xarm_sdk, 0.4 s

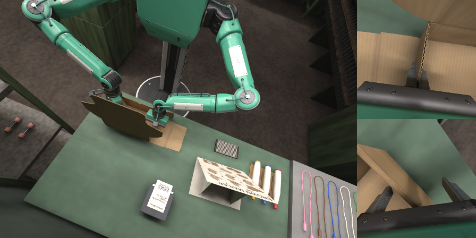R 531 -130 37, 15 -7 -99, -50 -87 -1, 110. L 559 130 18, 36 0 -93, 0 -100 0, 2. Base. Camera 866 256 864, -46 -3 -89, -35 92 15
right.set_servo_cartesian([531.3, -129.8, 37.5, -179.3, -9.5, -30.2])
right.set_gripper_position(847)
left.set_servo_cartesian([558.5, 130.1, 17.6, 179.9, -21.3, -0.2])
left.set_gripper_position(18)
base.move(0.0, 0.0, 0.0)

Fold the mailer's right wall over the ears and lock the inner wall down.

right.set_servo_cartesian([554.7, -137.2, 40.4, -187.3, -15.9, -5.8])
right.set_gripper_position(850)
left.set_servo_cartesian([558.3, 131.5, 4.8, 179.7, -20.1, -0.4])
left.set_gripper_position(0)
base.move(0.0, 0.1, 0.0)
